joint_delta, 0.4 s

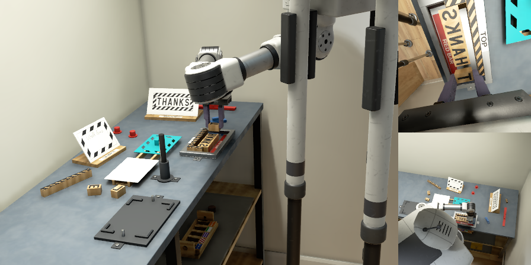R joints -98 83 101 137 103 88 11, 519 155 55, -1 0 -100, 77 63 0, 35. Torso joints 670. Base. Camera -885 1020 681, 81 -46 -37, -52 -85 -6

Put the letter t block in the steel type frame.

R500497508499508496502488 B500500500
